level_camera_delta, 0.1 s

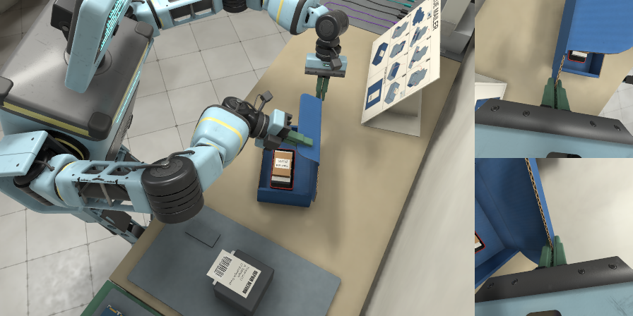R 162 832 581, 91 40 -12, 40 -92 -5, 2. L 230 890 792, -4 93 -37, -99 1 15, 2. Base. Camera 1072, -2 84 54, 100 2 0

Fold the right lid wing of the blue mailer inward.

R497514500495499468498 L501500501500499502498 B500500500
